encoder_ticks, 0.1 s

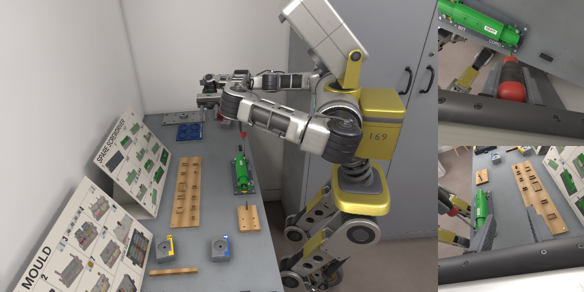R joints 72 33 -61 41 128 -99 -94, 544 -189 192, -21 86 -47, 97 24 0, 50. L joints 100 -12 -97 73 -78 84 -66, 380 -142 183, 0 0 -100, 49 -87 0, 29. Torso joints 393. Base. Camera 128 903 758, 28 -81 -52, -96 -29 -7
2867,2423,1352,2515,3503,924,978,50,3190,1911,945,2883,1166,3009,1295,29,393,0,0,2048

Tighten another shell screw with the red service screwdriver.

2867,2423,1352,2515,3503,924,979,50,3209,1914,924,2891,1189,2988,1641,22,393,0,0,2048
